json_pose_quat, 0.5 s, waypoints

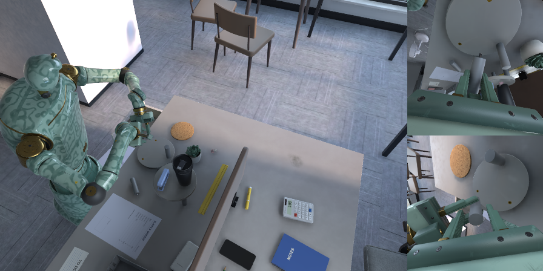R 499 -11 924, 17 55 -82, 2 -83 -55, 49. L 504 7 897, 16 -61 -78, 98 1 20, 24. Base. Camera 806 -911 2053, 0 62 -78, 100 -1 -1
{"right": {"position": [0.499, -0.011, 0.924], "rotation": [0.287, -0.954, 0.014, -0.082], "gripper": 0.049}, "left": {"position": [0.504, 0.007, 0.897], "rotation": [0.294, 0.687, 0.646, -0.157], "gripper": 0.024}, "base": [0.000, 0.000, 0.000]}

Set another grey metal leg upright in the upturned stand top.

{"right": {"position": [0.499, -0.012, 0.924], "gripper": 0.000}, "left": {"position": [0.504, 0.007, 0.898], "gripper": 0.000}}
